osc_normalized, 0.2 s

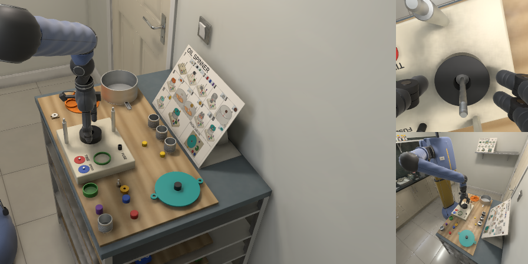R 691 -124 101, 2 1 -100, -1 100 1, 85, tips 0 -55 177, 15 53 178, -15 53 178. Base. Camera 807 -1327 1141, 17 74 -65, 98 -14 11

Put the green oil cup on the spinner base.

[0.002, -0.001, 0.077, 0.002, 0.003, -0.042, 0.16, 0.000, 0.078, 0.000, 0.000, -0.080, 0.000, 0.000, -0.079, 0.000, 0.000, 0.000, 0.000]
